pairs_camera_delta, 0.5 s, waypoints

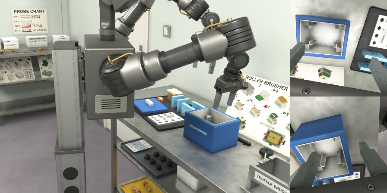R 320 32 1252, -14 87 48, -84 15 -52, 69. L 259 -129 1367, -10 95 29, -43 -30 85, 110. Base. Camera 666, 3 -95 -32

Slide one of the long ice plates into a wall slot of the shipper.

R: position x=+0 y=+26 z=+10 rotation rx=+0.3 ry=+0.1 rz=-0.3 grip=-13 | L: position x=+9 y=+30 z=+124 rotation rx=-7.8 ry=-37.1 rz=-3.2 grip=-58 | base forward=+0 left=+0 turn_left=+0.0
